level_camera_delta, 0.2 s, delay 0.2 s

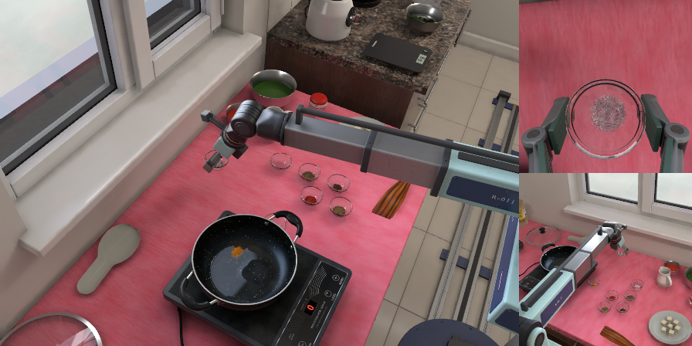R -69 983 938, -37 90 23, 52 0 85, 65. Camera 1095, 4 74 67, 100 -6 0

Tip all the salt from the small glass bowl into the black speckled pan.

R506479482500499500491
